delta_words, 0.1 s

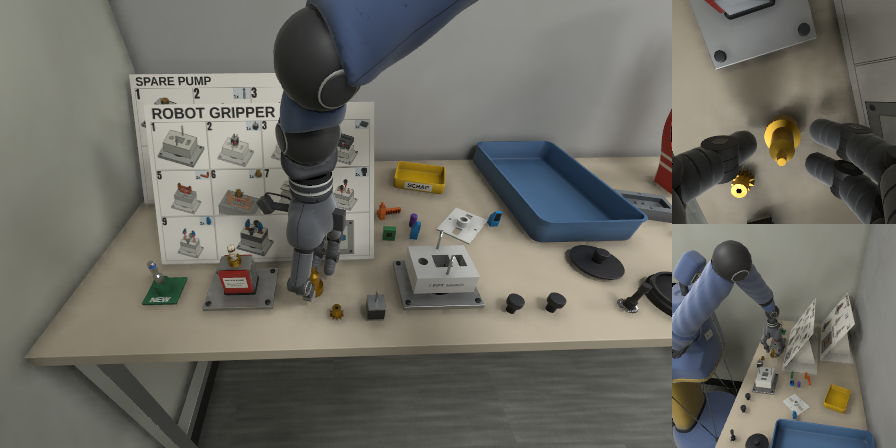R -37 421 366, -1 100 0, 32 1 95, 41, tips 0 -34 176, 15 30 178, -15 29 178. Camera 461, 0 64 77, 100 0 0

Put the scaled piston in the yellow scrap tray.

R left 1 up 35 cw 1 open 1t500502500i500502500m500502500
